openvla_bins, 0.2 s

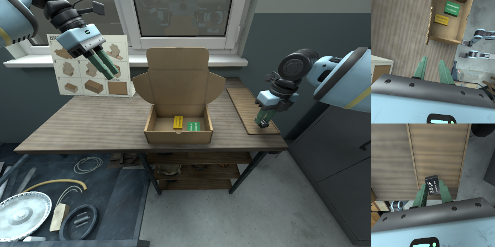R 302 -14 484, -1 70 71, 98 -15 15, 29. L -241 -166 403, 37 65 66, 1 71 -71, 30. Base. Head 0 45. Camera 1149, 0 -71 -71

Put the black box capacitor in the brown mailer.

124 126 126 128 129 129 54 128 128 128 128 128 128 70 128 128 128 128 128
